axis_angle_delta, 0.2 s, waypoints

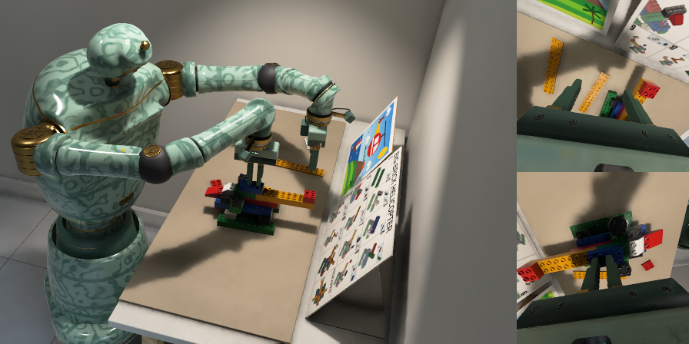R 531 124 140, 0 0 -100, -92 -40 0, 13. L 621 283 169, 1 0 -100, 47 -88 0, 74. Base. Camera 1162 -914 1084, -41 69 -60, 83 56 7

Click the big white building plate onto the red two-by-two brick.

right position: 0.1 0.0 -1.2; rotation: -0.98 0.22 -0.01 0.4; gripper: 1.3
left position: -2.5 5.2 -0.5; rotation: -0.03 0.18 0.98 2.0
base: 0.0 0.0 0.0
